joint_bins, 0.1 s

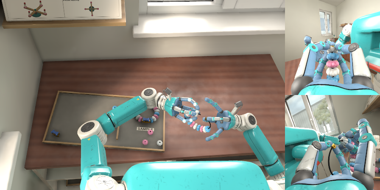R joints 18 33 -17 115 144 -58 78, 343 -104 224, -16 89 42, 38 45 -81, 6, tips 0 -9 123, 76 0 122, 0 10 123, -76 0 122. L joints 59 25 -54 83 -14 64 -139, 371 -61 226, -54 -78 31, -48 59 65, 24, tips 0 19 122, 19 0 123, 0 -19 123, -18 0 123. Torso joints 368. Base. Camera -138 196 1080, 57 -5 -82, -3 -100 4

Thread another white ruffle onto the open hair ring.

128 128 128 128 128 128 128 0 128 128 128 128 128 128 128 128 128 128 128 128 128 128 128 128 128 128 128 63 128 128 128 129 128 128 128 127 128 127 128 128 128 128 128 128
